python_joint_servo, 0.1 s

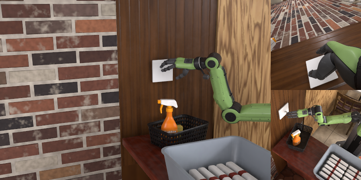R joints 69 49 92 -91 -21, 527 -601 333, 16 -75 -64, 83 -25 50, 77, tips 18 21 125, 22 107 124, 4 120 123, -13 118 118. Torso joints 591. Camera 1219 773 600, -32 -92 -22, -94 34 -2
arm.servo_j([1.211, 0.849, 1.612, -1.588, -0.371])
arm.gripper.move(0.077)
arm.move_thumb(0.018, 0.021, 0.125)
arm.move_index(0.022, 0.107, 0.124)
arm.move_middle(0.004, 0.120, 0.123)
arm.move_ring(-0.013, 0.118, 0.118)
torso.move(0.591)

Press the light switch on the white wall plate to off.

arm.servo_j([1.336, 0.807, 1.506, -1.506, -0.541])
arm.gripper.move(0.079)
arm.move_thumb(0.018, 0.020, 0.125)
arm.move_index(0.022, 0.110, 0.122)
arm.move_ring(-0.013, 0.118, 0.117)
